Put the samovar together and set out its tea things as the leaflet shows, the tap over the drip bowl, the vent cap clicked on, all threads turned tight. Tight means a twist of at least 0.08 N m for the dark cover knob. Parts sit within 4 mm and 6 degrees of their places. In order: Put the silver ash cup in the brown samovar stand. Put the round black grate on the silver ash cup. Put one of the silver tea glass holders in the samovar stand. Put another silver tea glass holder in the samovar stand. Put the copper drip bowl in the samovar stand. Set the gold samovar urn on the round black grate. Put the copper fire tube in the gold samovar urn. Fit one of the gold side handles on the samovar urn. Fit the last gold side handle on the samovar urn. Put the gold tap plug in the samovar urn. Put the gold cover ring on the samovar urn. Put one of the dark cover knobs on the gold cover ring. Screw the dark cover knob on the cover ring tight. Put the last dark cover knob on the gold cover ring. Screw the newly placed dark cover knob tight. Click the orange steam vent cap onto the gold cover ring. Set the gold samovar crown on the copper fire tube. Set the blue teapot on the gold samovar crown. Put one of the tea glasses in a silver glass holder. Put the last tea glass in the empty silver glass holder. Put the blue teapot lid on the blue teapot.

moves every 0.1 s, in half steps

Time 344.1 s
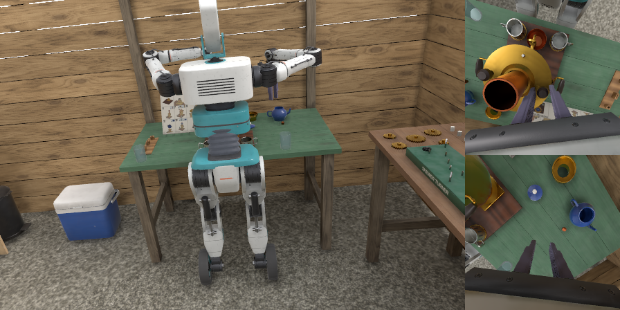C526 R548664769500600500573500568035e596595712 L457648749500600500408501460027e383582734

hold
hold
L500500498500504500500
L500500498500516500494
L500500500500534500500
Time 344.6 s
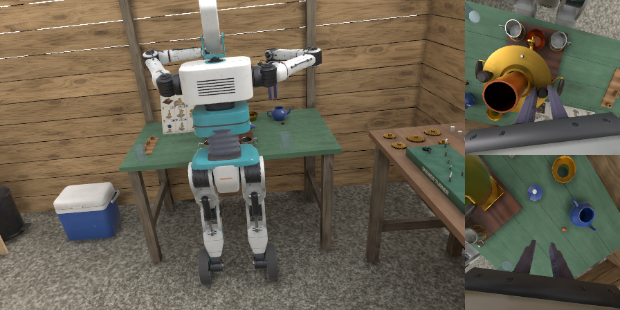C526 R548664769500600500573500568035e596595712 L457648749501600500406501465027e383582734

L500500500500564500500
L500500500500590500500e500510502
L500500500500602500500
L500500500500606500500
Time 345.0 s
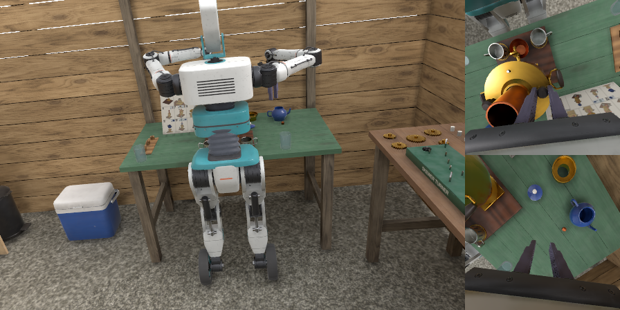C526 R548664769500600500573500568035e596595712 L457648749501600500401501515027e383584735

L500500500500606500500
L500500500502604500500e500508502
L500500500502604500500
L500500500500606500500
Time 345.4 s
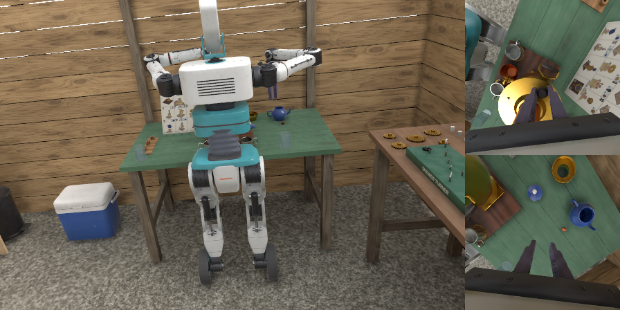C526 R548663769500600500573500568035e596595712 L457648749500600500449501586027e383587736

L500500500500606500500
L500500500502604498500e498508500
L500500500502604498500
L500500500502606500500
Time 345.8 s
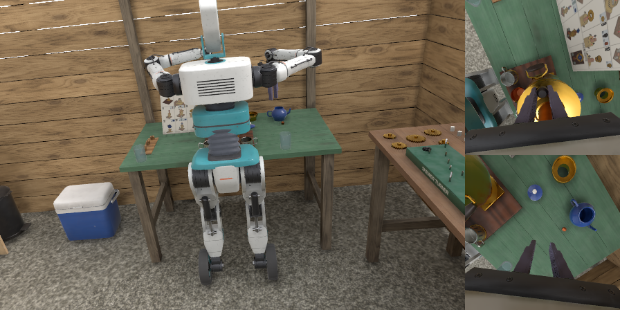C526 R548664769500600500573500568035e596595712 L457648749501600499526500597027e383590736

L500500500502606500500
L500500500502606500500e502508502
L500500500502606498500
L500500500502604498500
